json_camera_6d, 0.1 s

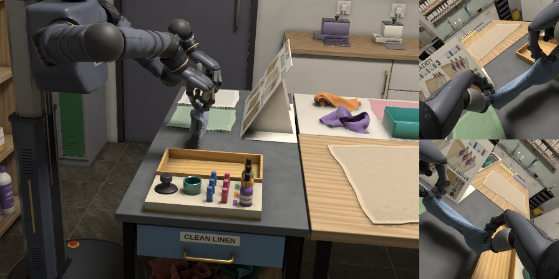R -31 -95 1634, -4 89 45, 100 4 0, 2, tips 18 40 123, 24 58 126, 7 56 125, -10 43 56, -22 41 51. L -9 -158 1791, -3 97 23, -97 -9 24, 0, tips 17 -43 122, 24 -57 124, 6 -59 124, -10 -43 56, -22 -41 51. Base. Camera 689, 4 -93 -38
{"right": {"position": [-0.031, -0.095, 1.634], "rotation": [0.022, -0.445, 0.895, 0.999, 0.045, -0.002], "gripper": 0.002, "thumb": [0.018, 0.040, 0.123], "index": [0.024, 0.058, 0.126], "middle": [0.007, 0.056, 0.125], "ring": [-0.010, 0.043, 0.056], "little": [-0.022, 0.041, 0.051]}, "left": {"position": [-0.009, -0.158, 1.791], "rotation": [-0.250, 0.215, -0.944, -0.968, -0.087, 0.236], "gripper": 0.000, "thumb": [0.017, -0.043, 0.122], "index": [0.024, -0.057, 0.124], "middle": [0.006, -0.059, 0.124], "ring": [-0.010, -0.043, 0.056], "little": [-0.022, -0.041, 0.051]}, "base": [0.000, 0.000, 0.000]}

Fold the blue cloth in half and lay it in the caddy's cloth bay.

{"right": {"position": [-0.027, -0.101, 1.631], "rotation": [0.022, -0.445, 0.895, 0.999, 0.045, -0.002], "gripper": 0.000, "thumb": [0.018, 0.057, 0.116], "index": [0.022, 0.047, 0.122], "middle": [0.006, 0.047, 0.120], "ring": [-0.010, 0.044, 0.055], "little": [-0.021, 0.040, 0.052]}, "left": {"position": [-0.005, -0.164, 1.787], "rotation": [-0.250, 0.214, -0.944, -0.968, -0.086, 0.237], "gripper": 0.000, "thumb": [0.018, -0.056, 0.117], "index": [0.022, -0.050, 0.122], "middle": [0.005, -0.050, 0.121], "ring": [-0.010, -0.042, 0.056], "little": [-0.022, -0.041, 0.051]}, "base": [0.000, 0.000, -0.001]}
